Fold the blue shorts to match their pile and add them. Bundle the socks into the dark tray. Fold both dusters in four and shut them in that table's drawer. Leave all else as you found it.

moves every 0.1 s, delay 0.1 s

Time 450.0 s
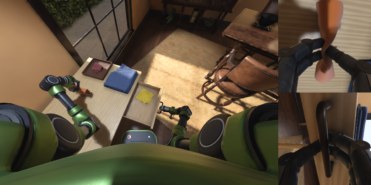C562 R553723326409525533476403509000t500496642i512501643m488501643e555653247 L372665350491599514537490592000t500509643i512492645m488493645e423648270 E500562

L550489482502507501500
L553491482502507500500
L554492482502507500500
L554494482502507500500
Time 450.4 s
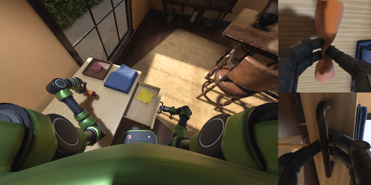C562 R553723326409525533476403509000t500496642i512501643m488501643e554653247 L390661344491598517545488589000t500509643i512492645m488493645e433651262 E500562

L553495483502507500500
L551497484502506500500
L550498485502506499500
L549499486501506498500
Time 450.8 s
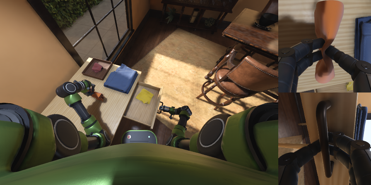C561 R553723326409525533476403509000t500496642i512501643m488501643e554653247 L408660339492598520552487585000t500509643i512492645m488493645e442653252 E500562

L549500487500506498500
L549500489500506497500
L550500490500506497500
L550500491500506497500
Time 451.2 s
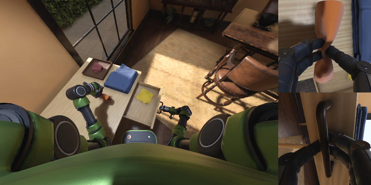C561 R553723326409525533476403509000t500496642i512501643m488501643e554653247 L425660336495598521557485581000t500509643i512492645m488493645e447653243 E500562

L551499492500506497500
L551500493499506497500
L550500494500506497500
L550500495500507497500
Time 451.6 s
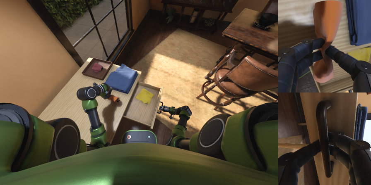C561 R553723326409525533476403509000t500496642i512501643m488501643e554653247 L442660333499598521562484577000t500509643i512492645m488493645e447652236 E500562

L550500496500507497500
L550500496500506498500t500492497
L549500497500506498500
L549500497499505498500
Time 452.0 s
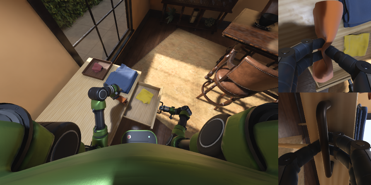C561 R553723326409525533476403509000t500496642i512501643m488501643e554653247 L460660332503598520567483572000t500509643i512492645m488493645e445652234 E500562

L548502499498505498500
L548505500497504499500
L547508502496503500500
L547511503495502500500
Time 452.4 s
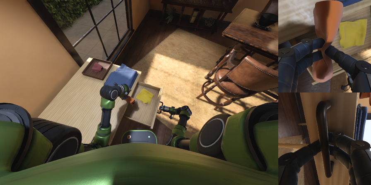C561 R553723326409525533476403509000t500496642i512501643m488501643e554653247 L476662332505598517571484569000t500508643i512492645m488493645e442652237 E500562

L547514505495502500500
L547517506495503500500
L547520507495503500500
L546521508496503500500
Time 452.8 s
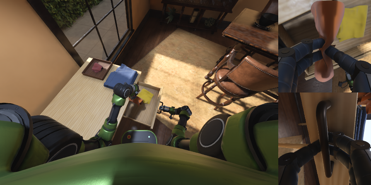C561 R553723326409525533476403509000t500496642i512501643m488501643e554653247 L493667334504599511573489568000t500508643i512492645m488493645e444653246 E500562

L540519507496502500500
L532515506497502500500
L520509504
L510504501
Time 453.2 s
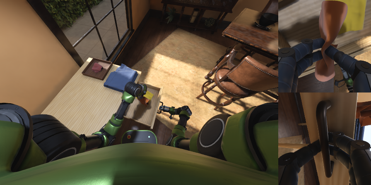C562 R553723326409525533476403509000t500496642i512501643m488502643e554653247 L506674337504600506575493566000t500508643i512492645m488493645e448653254 E500562

hold
hold
hold
hold
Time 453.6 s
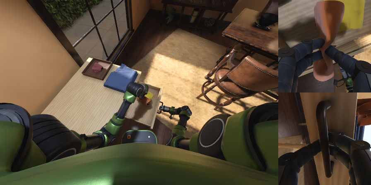C561 R553723326409525533476403509000t500496642i512501643m488501643e554653247 L508674337504600506575493566000t500508643i512492645m488493645e449652255 E500562

L499499499
L498499499
hold
hold
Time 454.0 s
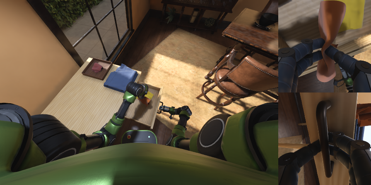C561 R553723326409525533476403509000t500496642i512501643m488501643e554653247 L507674337504600506575493566000t500508643i512492645m488493645e449652255 E500562

hold
hold
hold
hold
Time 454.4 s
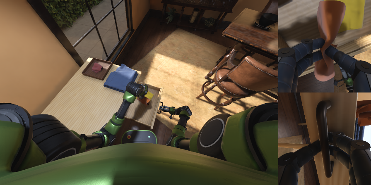C561 R553723326409525533476403509000t500496642i512501643m488501643e554653247 L507674337504600506575493566000t500508643i512492645m488493645e449652255 E500562

hold
hold
hold
hold
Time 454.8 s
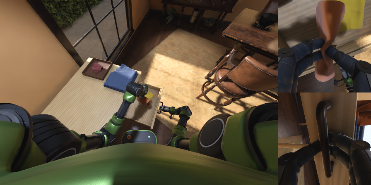C561 R553723326409525533476403509000t500496642i512501643m488501643e554653247 L507674337504600506575493566000t500508643i512492645m488493645e449652255 E500562

hold
hold
hold
hold
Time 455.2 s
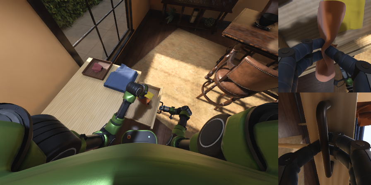C561 R553723326409525533476403509000t500496642i512501643m488501643e554653247 L507674337504600506575493566000t500508643i512492645m488493645e449652255 E500562

hold
hold
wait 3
L502500504
L505500509500500501500
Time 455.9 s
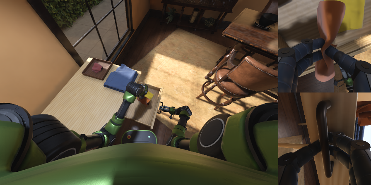C561 R553723326409525533476403509000t500496642i512501643m488501643e554653247 L507674337504600506575493566000t500508643i512492645m488493645e449652255 E500562

L509502517499500501500
L512504521
L513506524499500501500
L513508523499500501500
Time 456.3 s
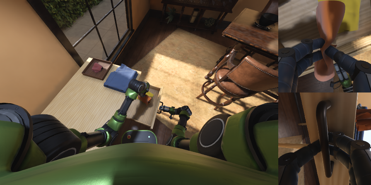C561 R553723326409525533476403509000t500496642i512501643m488502643e554653247 L510676344503600505575495566000t500508643i512492645m488493645e452652260 E500562

L511510521498500501500
L510512518498500501500
L509516516498500501500
L507520513498500502500
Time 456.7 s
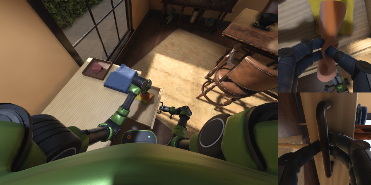C562 R553723326409525533476403509000t500496642i512501643m488501643e554653247 L514679351501600502575498566000t500508643i512492645m488493645e457650267 E500562

L503521505
L499520496
L494518485500501500500
L491517478
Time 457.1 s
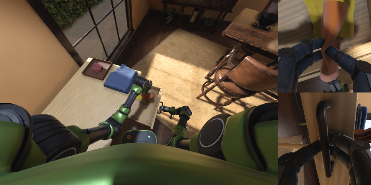C562 R553723326409525533476403509000t500496642i512501643m488502643e554653246 L515687352500600500575500566000t500508643i512492645m488492645e458649269 E500562

L489515474
L488515473500501500500
L488515474500501500500
L489515476
